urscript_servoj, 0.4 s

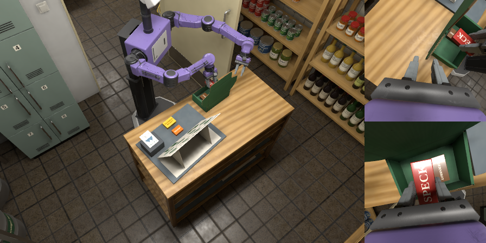R joints 93 8 79 82 47 102 74, 532 22 987, 25 -15 -96, -49 -87 1, 49. L joints 94 19 80 37 99 94 -101, 686 138 1063, 2 -50 -87, -100 -5 0, 34. Torso joints 816. Base. Camera 980 -1237 2583, -26 46 -85, 89 46 -2
servoj([1.6308, 0.1355, 1.3743, 1.4396, 0.8205, 1.7716, 1.2878]) # right
rq_move(121) # right
servoj([1.6469, 0.3316, 1.4033, 0.6420, 1.7289, 1.6461, -1.7690]) # left
rq_move(162) # left
set_torso([0.816])
set_base([0.000, 0.000, 0.0000])

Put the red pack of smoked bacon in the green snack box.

servoj([1.5777, 0.0772, 1.3639, 1.2988, 0.8225, 1.6674, 1.1611]) # right
rq_move(126) # right
servoj([1.6480, 0.3369, 1.4041, 0.6519, 1.7290, 1.6430, -1.7640]) # left
set_base([0.000, 0.000, 0.0006])
